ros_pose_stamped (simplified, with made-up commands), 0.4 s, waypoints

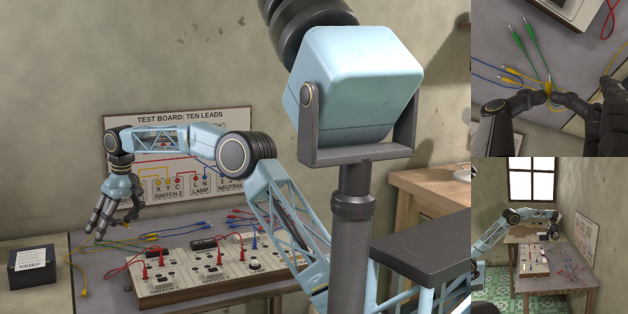R 874 232 917, 8 3 -100, -23 97 1, 4, tips 0 -17 159, 30 101 174, 0 11 160, -30 102 174. Camera -469 645 1519, 82 -51 -27, -53 -85 0
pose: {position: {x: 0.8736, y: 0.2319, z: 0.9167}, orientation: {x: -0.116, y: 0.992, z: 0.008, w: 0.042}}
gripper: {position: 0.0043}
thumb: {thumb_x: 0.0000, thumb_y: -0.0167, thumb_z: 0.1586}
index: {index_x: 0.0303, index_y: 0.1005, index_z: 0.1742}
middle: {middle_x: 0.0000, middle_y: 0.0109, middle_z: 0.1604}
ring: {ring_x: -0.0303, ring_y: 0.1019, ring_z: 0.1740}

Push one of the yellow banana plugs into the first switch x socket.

pose: {position: {x: 0.9037, y: 0.2449, z: 1.0080}, orientation: {x: -0.115, y: 0.981, z: 0.027, w: 0.152}}
gripper: {position: 0.0000}
thumb: {thumb_x: 0.0000, thumb_y: -0.0058, thumb_z: 0.1522}
index: {index_x: 0.0303, index_y: 0.0953, index_z: 0.1759}
middle: {middle_x: 0.0000, middle_y: -0.0059, middle_z: 0.1503}
ring: {ring_x: -0.0303, ring_y: 0.1078, ring_z: 0.1697}
